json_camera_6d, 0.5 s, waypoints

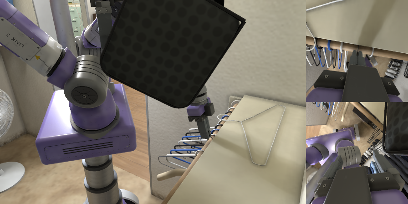R -111 -153 579, 4 89 45, 21 44 -88, 94. L 185 113 862, 27 92 30, -55 40 -74, 5. Camera 1458, -4 -89 -45
{"right": {"position": [-0.111, -0.153, 0.579], "rotation": [0.978, -0.125, 0.167, 0.206, 0.438, -0.875], "gripper": 0.094}, "left": {"position": [0.185, 0.113, 0.862], "rotation": [0.795, -0.033, -0.606, -0.546, 0.399, -0.737], "gripper": 0.005}}

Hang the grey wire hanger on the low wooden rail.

{"right": {"position": [-0.111, -0.153, 0.579], "rotation": [0.978, -0.125, 0.167, 0.206, 0.438, -0.875], "gripper": 0.094}, "left": {"position": [0.192, 0.125, 0.863], "rotation": [0.794, -0.033, -0.606, -0.546, 0.399, -0.737], "gripper": 0.000}}
